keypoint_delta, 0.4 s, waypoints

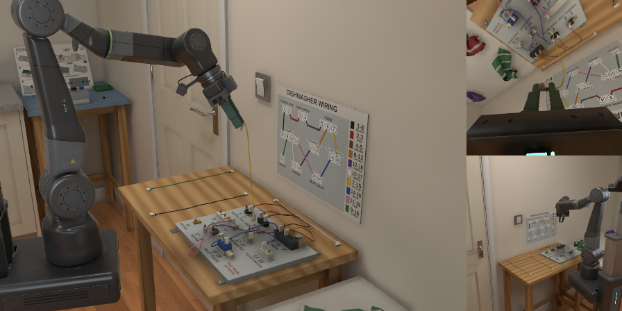R 7 386 1337, 51 86 -8, 16 0 99, 17. Base. Camera 723, 0 34 94, 100 1 0

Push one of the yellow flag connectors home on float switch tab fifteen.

R500500500503500517497500483 B500500500
